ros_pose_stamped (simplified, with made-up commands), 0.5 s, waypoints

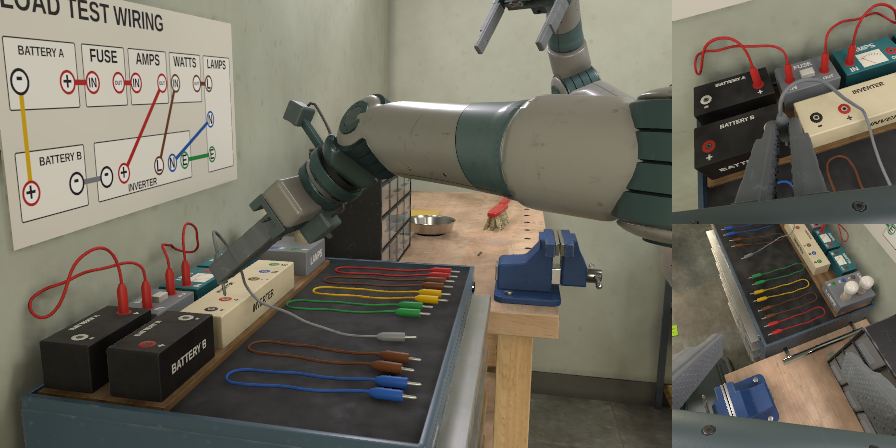R 391 -314 428, 33 55 -77, 86 -51 0, 128. L 703 374 132, 76 -14 -63, -18 -98 -1, 11. Base. Camera 362 1097 344, 26 -94 -20, -96 -27 -1
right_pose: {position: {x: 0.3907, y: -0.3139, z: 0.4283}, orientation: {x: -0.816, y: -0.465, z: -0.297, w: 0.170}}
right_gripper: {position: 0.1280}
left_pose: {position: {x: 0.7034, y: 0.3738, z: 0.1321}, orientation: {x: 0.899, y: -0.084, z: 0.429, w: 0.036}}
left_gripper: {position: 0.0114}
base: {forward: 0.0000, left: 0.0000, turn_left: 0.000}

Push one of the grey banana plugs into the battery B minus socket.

right_pose: {position: {x: 0.3908, y: -0.3141, z: 0.4281}, orientation: {x: -0.816, y: -0.465, z: -0.297, w: 0.170}}
left_pose: {position: {x: 0.7446, y: 0.3906, z: 0.1155}, orientation: {x: 0.862, y: -0.088, z: 0.497, w: 0.049}}
left_gripper: {position: 0.0003}
